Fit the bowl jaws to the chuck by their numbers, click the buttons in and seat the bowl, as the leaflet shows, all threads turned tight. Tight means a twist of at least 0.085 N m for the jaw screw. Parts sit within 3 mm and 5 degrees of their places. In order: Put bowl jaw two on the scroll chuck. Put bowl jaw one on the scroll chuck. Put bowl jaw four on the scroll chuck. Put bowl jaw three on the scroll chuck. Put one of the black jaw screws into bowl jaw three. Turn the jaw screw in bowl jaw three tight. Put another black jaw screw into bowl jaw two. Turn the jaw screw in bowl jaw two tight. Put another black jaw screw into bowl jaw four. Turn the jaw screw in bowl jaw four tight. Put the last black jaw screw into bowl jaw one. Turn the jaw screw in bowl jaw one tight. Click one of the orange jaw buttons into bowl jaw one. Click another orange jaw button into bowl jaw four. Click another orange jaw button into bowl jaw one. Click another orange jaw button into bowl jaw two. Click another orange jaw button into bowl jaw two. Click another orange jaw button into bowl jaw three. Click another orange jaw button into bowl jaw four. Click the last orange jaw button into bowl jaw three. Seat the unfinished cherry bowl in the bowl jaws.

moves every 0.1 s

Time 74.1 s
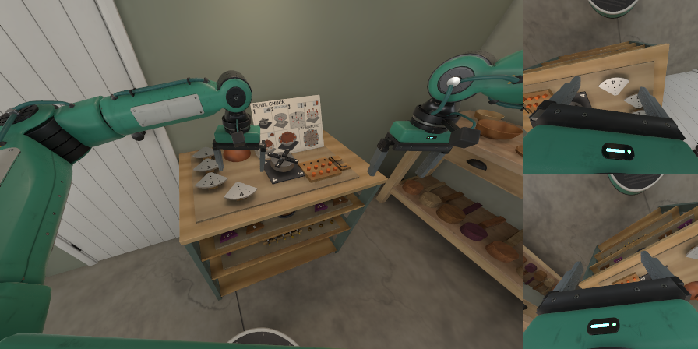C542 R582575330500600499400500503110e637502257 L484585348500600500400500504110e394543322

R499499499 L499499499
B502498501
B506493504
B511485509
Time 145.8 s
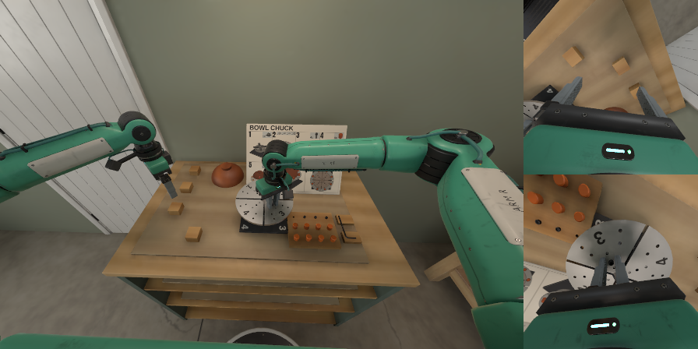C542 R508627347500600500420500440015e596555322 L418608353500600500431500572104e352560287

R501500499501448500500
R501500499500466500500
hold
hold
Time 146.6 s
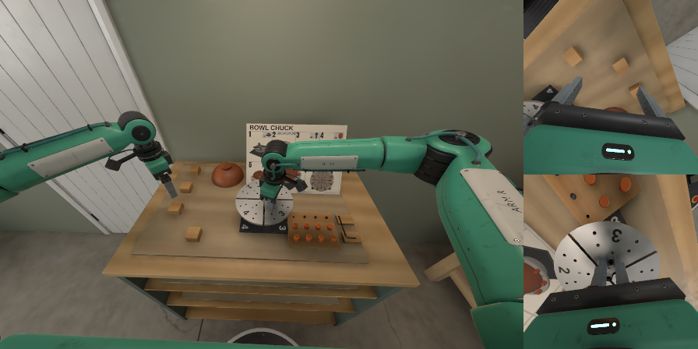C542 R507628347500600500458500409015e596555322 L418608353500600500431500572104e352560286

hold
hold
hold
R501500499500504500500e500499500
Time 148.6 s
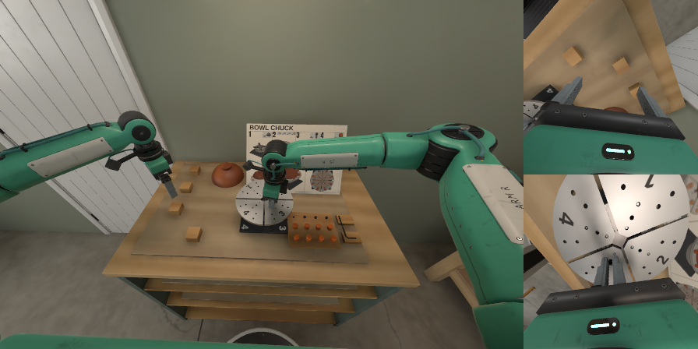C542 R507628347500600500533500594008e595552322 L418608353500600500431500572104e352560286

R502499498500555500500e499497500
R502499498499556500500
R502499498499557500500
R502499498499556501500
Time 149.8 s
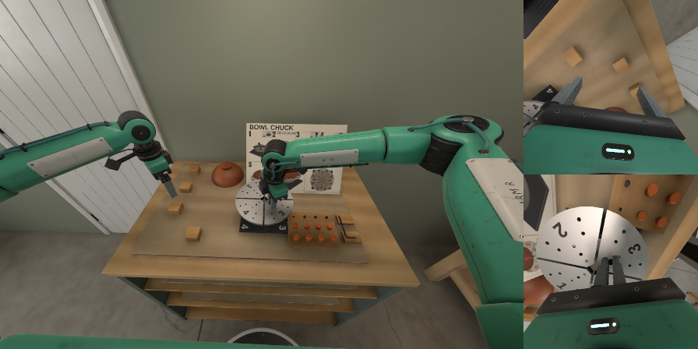C542 R508627347500600500530500405008e594547322 L418608353500600500431500572104e352560286

R501499498500533500508
R501499499500508500500
R501500499500478500500
R501500499500456500500
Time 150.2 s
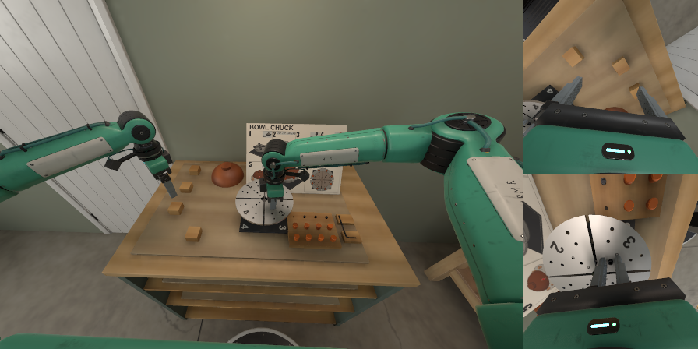C542 R508627347500600500516500401016e594547322 L418608353500600500431500572104e352560286

R501499499501446500500
R501499499501444500500
R501499499501444500500
R501499499501444500500e501502500
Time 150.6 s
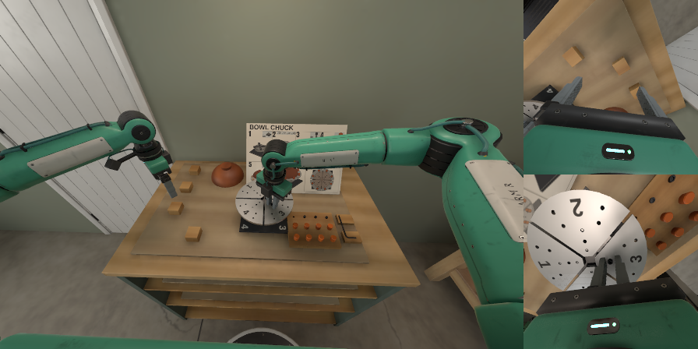C542 R507627347500600500583500444016e595549322 L418608353500600500431500572104e352560286

R501500499500444500500
R501500499500444500500
R501499499501444500500
R501499499501445500500
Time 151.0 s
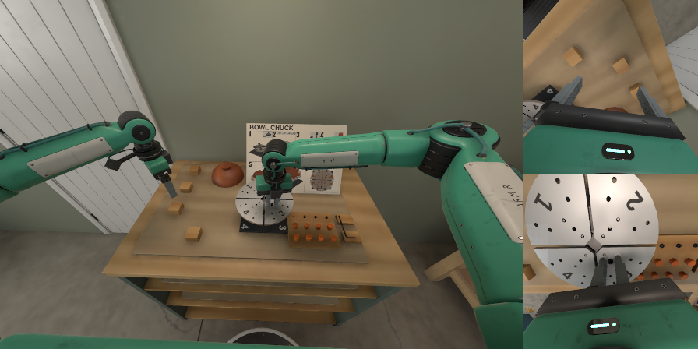C542 R508627347500600500597500524016e595551322 L418608353500600500431500572104e352560286

R501500499501444500500e498503501
R501499499501444500500
R501499499501445500500
R501500499500444500500
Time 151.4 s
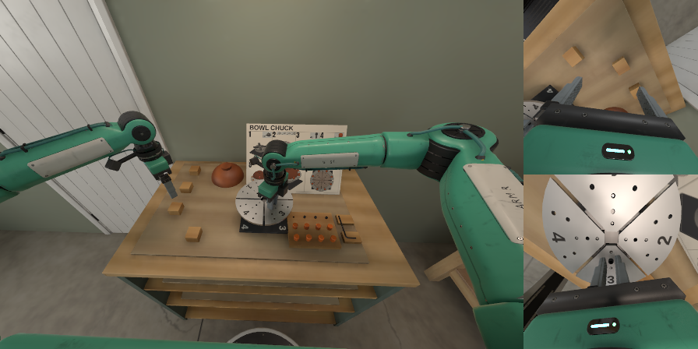C542 R507627347500600500548500588016e595552322 L418608353500600500431500572104e352560286

R501500499500444500500
R501499499501443500500e500501500
R501499499501444500500
R501500499501444500500
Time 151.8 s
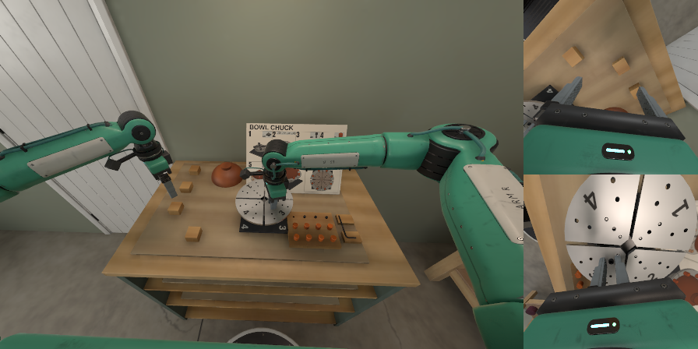C542 R508627347500600500466500594016e596552322 L418608353500600500431500572104e352560286

R501500499500444500500
R501500499500444499500
R501500500501444500500e497500501
R501499500501444500500
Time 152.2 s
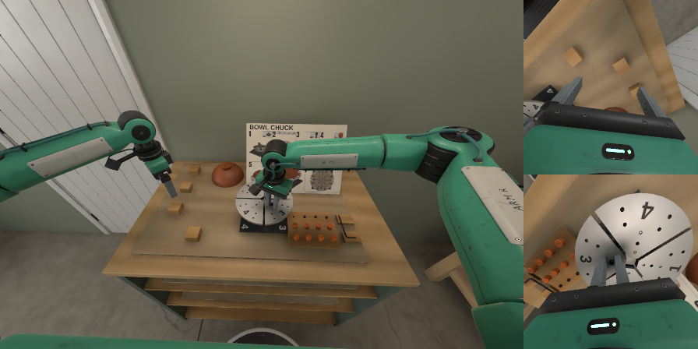C542 R507627347500600500412500548016e596553323 L418608353500600500431500572104e352560287

R502499500501444500500
R501500499500444500500
R501500499500443500500
R501500499501448500500
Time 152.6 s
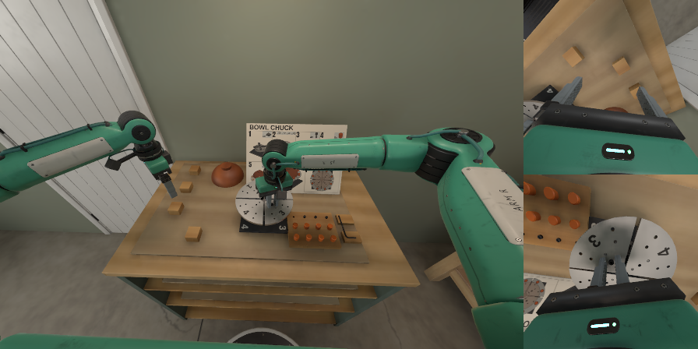C542 R508627347500600500410500457016e596554322 L418608353500600500431500572104e352560287

R501500499501467500500
hold
R500499499500498500500
hold
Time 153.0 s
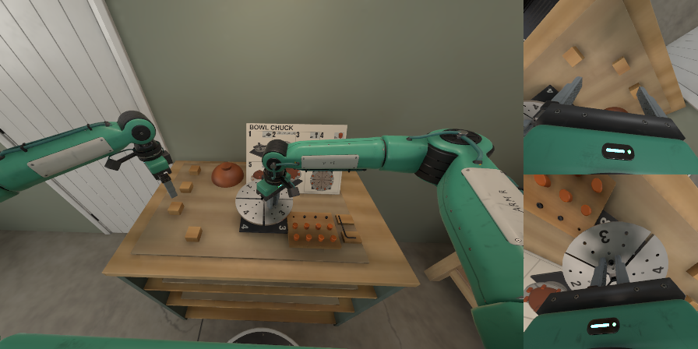C542 R508627347500600500426500433016e596555322 L418608353500600500431500572104e352560286

hold
R501499499500500500484
hold
hold
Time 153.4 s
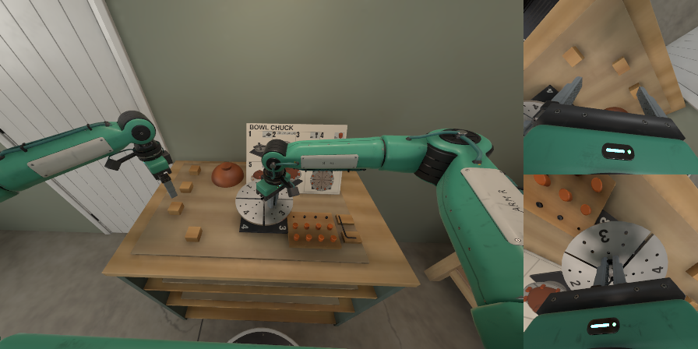C542 R507627347500600500426500432008e596555322 L418608353500600500431500572104e352560286

hold
R501500499500504500500
R501500499500524500500e500497500
R501500499500544500500
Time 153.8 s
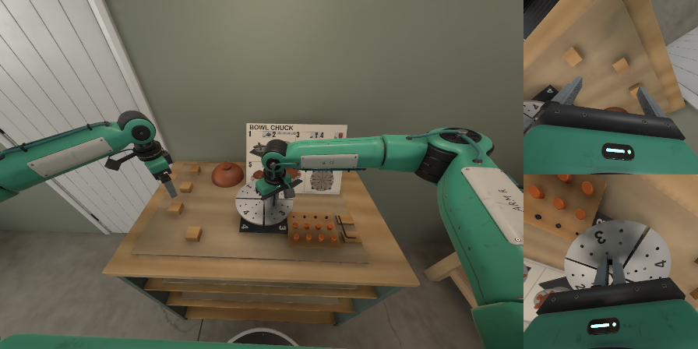C542 R507627347500600500412500452008e596554322 L418608353500600500431500572104e352560286

R501500499500554500500
R502499499500556500500
R502499499500557501500e499498500
R502499499500556501500
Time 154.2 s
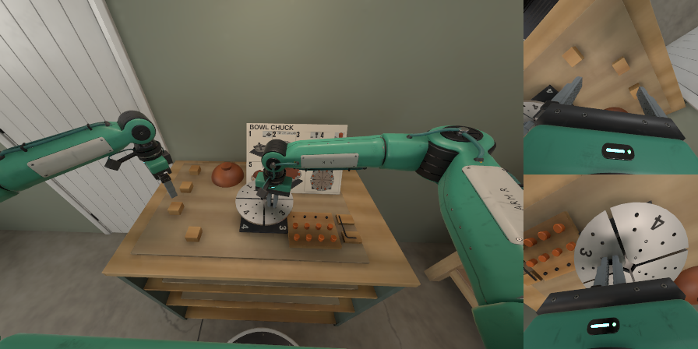C542 R508627347500600500405500532008e596553322 L418608353500600500431500572104e352560286

R502499499500556501500
R502499499500556501500
R502499499500556500500e500497500
R502499499499556501500
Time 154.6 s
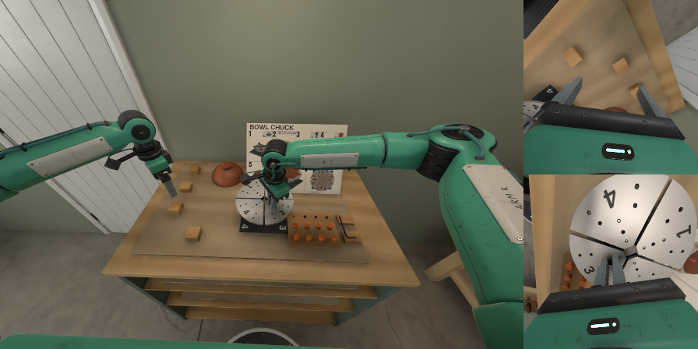C542 R507627347500600500460500591008e596552322 L418608353500600500431500572104e352560286

R502499499499557501500
R502499499500557500500
R502499498500556500500e499497500
R502499498500555500500
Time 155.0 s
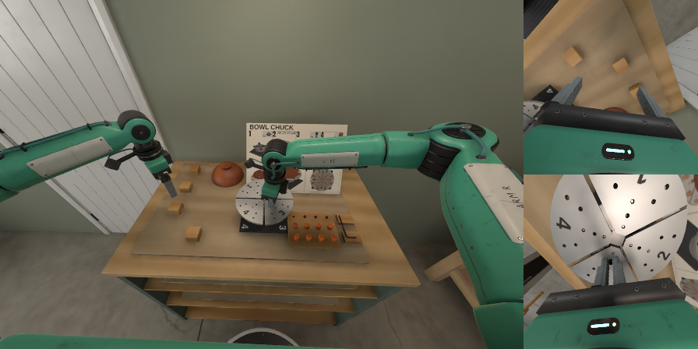C542 R507627347500600500531500595008e595551322 L418608353500600500431500572104e352560286

R502499498500556500500
R502499498499557500500
R502499498499557500500e497498501
R502499498499556500500
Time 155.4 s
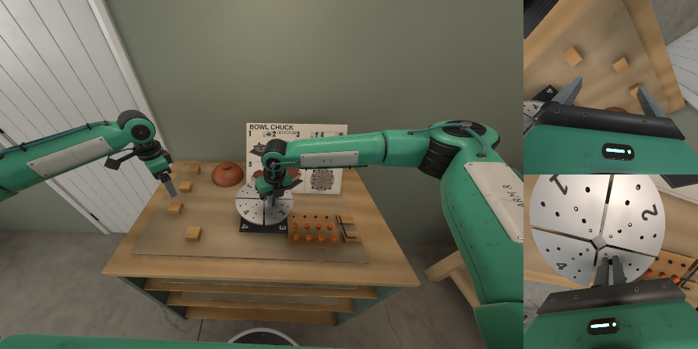C542 R507627347500600500595500530008e595551322 L418608353500600500431500572104e352560286

R502499498500556501500
R502499498500556501500e499497500
R501499498499557501500
R501499498499557501500
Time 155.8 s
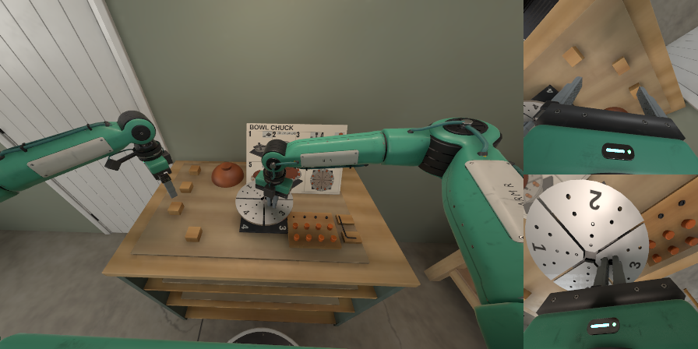C542 R508627347500600500586500449008e595549322 L418608353500600500431500572104e352560286

R501499498500556500500
R501499498500555500500e499496500
R501499498499556501500
R501499498500553501510
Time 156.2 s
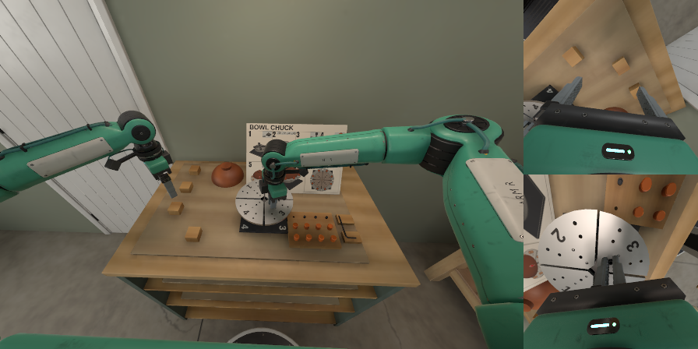C542 R508627347500600500521500402009e594548322 L418608353500600500431500572104e352560286

R501499498500533501508
hold
hold
R501500500500496500500
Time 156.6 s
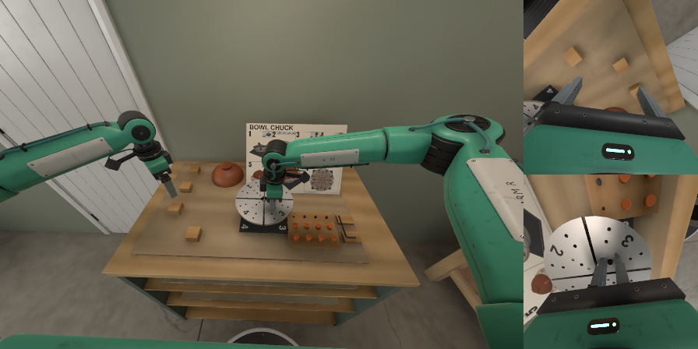C542 R508627347500600500502500400016e594547322 L418608353500600500431500572104e352560286

R501499499500477500500
R501499499500456500500e498503501
R501500499501446500500
R501499499501445500500
